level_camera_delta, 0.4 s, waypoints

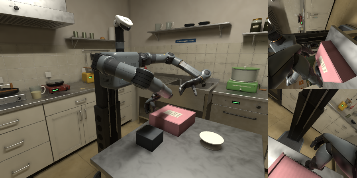R 126 459 996, 11 99 -11, -69 16 71, 50, tips 17 13 123, 27 79 125, 6 80 125, -16 80 121. L 412 319 1018, -35 61 -71, 89 -1 -45, 94, tips 16 9 123, 29 -102 125, 6 -102 124, -18 -102 121. Base. Camera 512, 0 26 97, 100 1 0

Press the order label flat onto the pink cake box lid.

R488485503500500500507t500496500i500503500m500503500r500503500 L500500500500500500499t500500500i500500500m500500500r500500500 B500500500
